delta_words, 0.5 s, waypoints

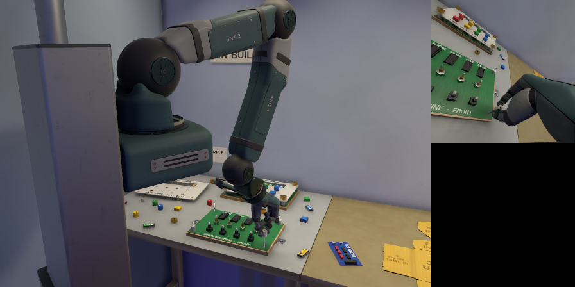R 131 483 868, 0 100 0, 79 0 61, 3, tips 17 32 124, 16 56 126, 6 44 66. Base. Camera 550, 0 26 97, 100 1 0

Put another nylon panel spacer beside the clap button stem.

R down 9 away 3 tipaway 0 close 3t500507498i501493498m500500499
